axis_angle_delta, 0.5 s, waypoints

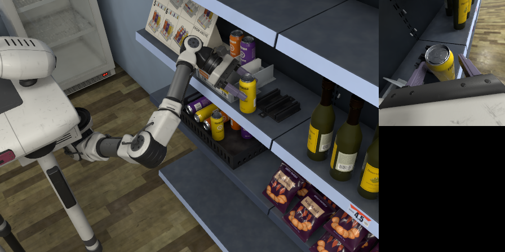R 745 -315 453, 41 -77 -49, -89 -46 0, 78. Base. Camera 90 -1113 1259, 35 65 -68, 83 -55 -11

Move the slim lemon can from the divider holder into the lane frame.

position: -3.5 4.2 0.8; rotation: -0.03 -0.17 0.98 17.6; gripper: 8.3
base: 0.0 0.0 0.0
